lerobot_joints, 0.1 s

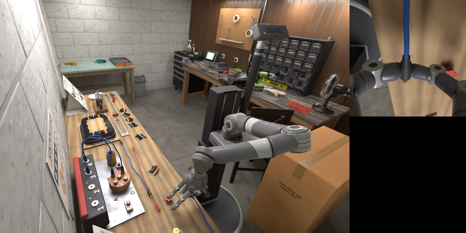R joints -3 68 -84 120 46 82 -47, 281 -403 68, -9 -7 -99, 3 -100 6, 9, tips 0 -20 157, 30 107 170, 0 13 160, -30 105 172. Torso joints 790. Base. Camera 789 -747 867, -79 36 -49, 38 92 5
{"j1.pos": -3.3, "j2.pos": 67.9, "j3.pos": -84.2, "j4.pos": 119.9, "j5.pos": 46.1, "j6.pos": 81.6, "j7.pos": -46.8, "grip.pos": 6, "thumb_x.pos": 0.0, "thumb_y.pos": -19.8, "thumb_z.pos": 156.8, "index_x.pos": 30.3, "index_y.pos": 106.5, "index_z.pos": 170.3, "middle_x.pos": 0.0, "middle_y.pos": 12.5, "middle_z.pos": 159.9, "ring_x.pos": -30.3, "ring_y.pos": 105.0, "ring_z.pos": 171.8, "t1.pos": 790.1, "forward.pos": 0.0, "left.pos": 0.0, "turn_left.pos": 0.0}

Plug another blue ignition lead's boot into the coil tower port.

{"j1.pos": -0.3, "j2.pos": 59.6, "j3.pos": -87.7, "j4.pos": 125.6, "j5.pos": 45.7, "j6.pos": 82.7, "j7.pos": -52.3, "grip.pos": 0, "thumb_x.pos": 0.0, "thumb_y.pos": -6.8, "thumb_z.pos": 149.7, "index_x.pos": 30.3, "index_y.pos": 98.5, "index_z.pos": 174.9, "middle_x.pos": 0.0, "middle_y.pos": -9.0, "middle_z.pos": 146.4, "ring_x.pos": -30.3, "ring_y.pos": 101.3, "ring_z.pos": 173.2, "t1.pos": 790.0, "forward.pos": 0.0, "left.pos": 0.0, "turn_left.pos": 0.0}
